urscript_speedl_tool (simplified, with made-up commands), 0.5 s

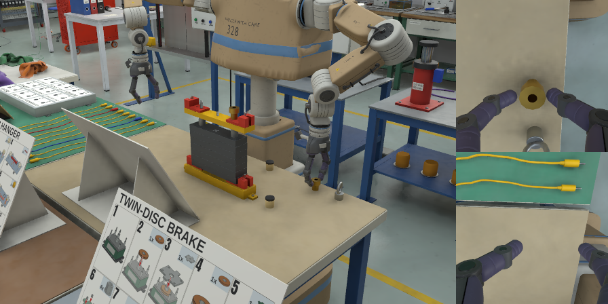R -329 564 1788, 0 100 0, 71 0 70, 64, tips 0 -19 146, 0 62 147. L 262 675 1318, 0 100 0, 70 0 71, 33, tips 0 25 146, 0 -25 146. Base. Camera 1510, 0 40 91, 100 1 0

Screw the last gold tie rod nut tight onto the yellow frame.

right: speedl(in_tool([0.000, 0.000, 0.000, 0.00, 0.00, 0.00]), a=5)
right: rq_move(125)
right: set_thumb([0.000, 0.000, 0.000])
right: set_index([0.000, 0.000, 0.000])
left: speedl(in_tool([0.000, 0.000, 0.000, 0.00, 0.00, 0.00]), a=5)
left: rq_move(235)
left: set_thumb([0.000, -0.036, -0.012])
left: set_index([0.000, 0.050, -0.018])
set_base([0.000, 0.000, 0.000])
